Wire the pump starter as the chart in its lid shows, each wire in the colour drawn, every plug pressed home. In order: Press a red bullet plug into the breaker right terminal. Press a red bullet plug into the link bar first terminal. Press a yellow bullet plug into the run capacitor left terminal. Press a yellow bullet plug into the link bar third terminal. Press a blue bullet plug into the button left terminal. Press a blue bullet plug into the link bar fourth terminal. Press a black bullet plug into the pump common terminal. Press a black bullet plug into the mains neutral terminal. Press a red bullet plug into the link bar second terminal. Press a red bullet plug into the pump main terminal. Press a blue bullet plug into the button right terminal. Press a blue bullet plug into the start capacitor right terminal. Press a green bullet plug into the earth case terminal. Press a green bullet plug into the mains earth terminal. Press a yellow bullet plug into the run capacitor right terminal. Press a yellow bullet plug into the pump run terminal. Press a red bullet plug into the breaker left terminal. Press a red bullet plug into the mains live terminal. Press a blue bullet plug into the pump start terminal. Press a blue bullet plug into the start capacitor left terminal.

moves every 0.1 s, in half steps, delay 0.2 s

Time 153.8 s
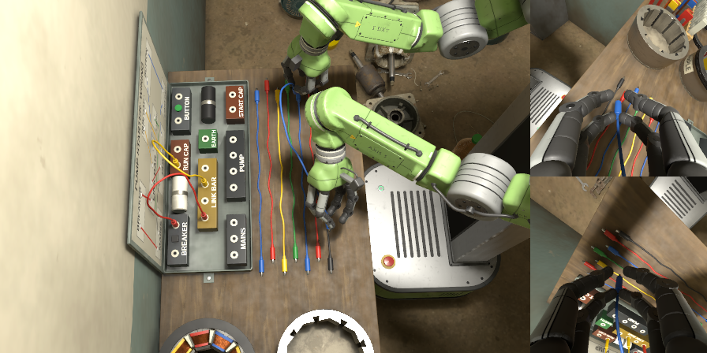C570 R510784407484599497553506415013t518486647i518514647m482507646r482490647e591749417 L525788332506585448424470443013t518515647i518486647m482490646r482508646e590739329

R443484480488550510500 L451482537537468526500
R429490479490540508500 L451484539537468526500
R412494479494526507500 L449486538537468526500
R396498482497514503500 L447488538539470527500
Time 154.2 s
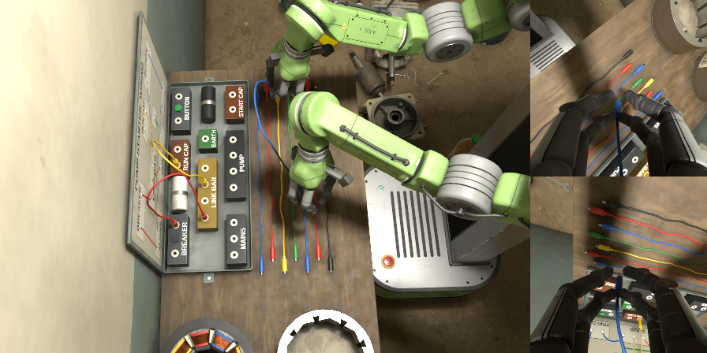C570 R497781403476597496521501402013t518486647i518514647m482507646r482490647e582748415 L514785341498596473445476420013t518515647i518486647m482490646r482508646e585742329

R385500482 L449488538539470527500
R381500483 L451488539539468529500
R381502481 L453488537535470526500
R387508482 L472490525523482517500e501506496
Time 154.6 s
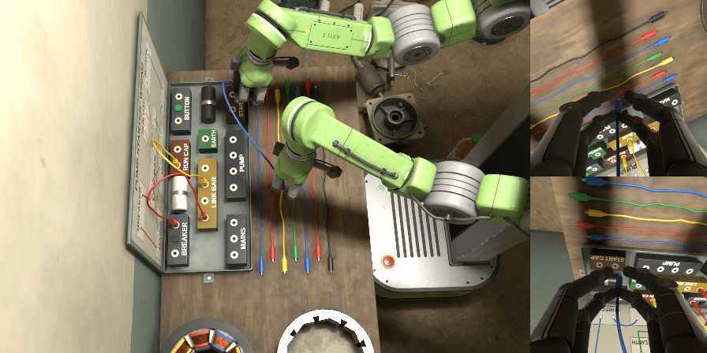C570 R473782399476597497514500401013t518486647i518514647m482507646r482490647e561743412 L502783350482598498469492405013t518515647i518486647m482490646r482508646e582750328

R395520484
R417536488
R442546492
R468538495499500504500e472500496 Le498498500
